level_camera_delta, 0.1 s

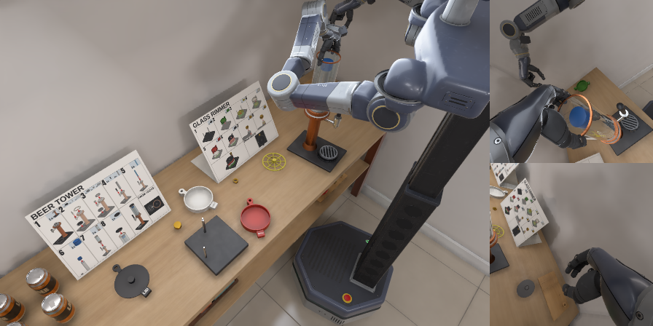R 418 735 1418, 0 100 0, -99 0 17, 20, tips 15 29 124, 24 65 125, 6 65 125, -10 40 66, -21 39 59. L 312 696 1128, 0 100 1, -71 1 -70, 84, tips 15 -1 125, 20 -103 125, 3 -97 125, -12 -95 122, -27 -92 108. Base. Camera 1196, 0 76 65, 100 0 0

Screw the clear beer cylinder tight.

R500500500500500500499t500500500i500500500m500500500r500500500l500500500 L501501499499505500485t502463497i500519504m501514499r500500500l499497499 B500500500
